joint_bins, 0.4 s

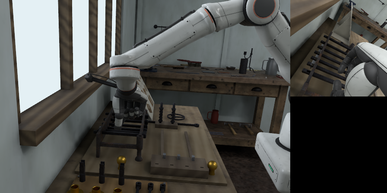R joints -15 37 86 -69 85 103, 695 7 122, 10 -8 -99, -2 -100 8, 9, tips 24 45 154, 25 89 157, 9 62 105, -14 57 94, -31 55 84. Torso joints 511. Base. Camera 476 891 481, 15 -96 -26, -98 -16 5

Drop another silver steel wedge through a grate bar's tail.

108 94 190 134 119 165 18 128 128 128 128 128 128 128 128 128 128 128 128 128 128 128 128 128 128 128
